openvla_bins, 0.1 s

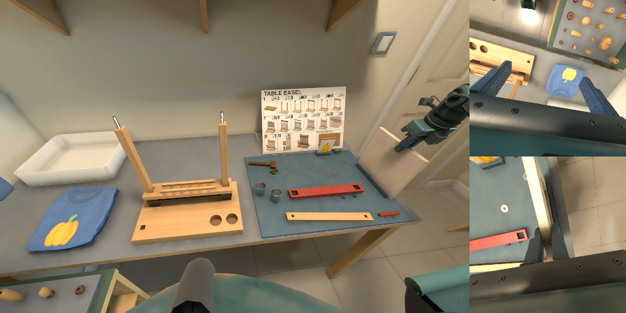R 580 -29 615, -3 55 83, 99 -7 8, 12. L -340 45 202, 0 75 66, -99 11 -13, 110. Base. Camera 576, 0 -75 -66

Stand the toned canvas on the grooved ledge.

128 124 124 128 128 128 17 128 128 128 128 128 128 255 128 128 128
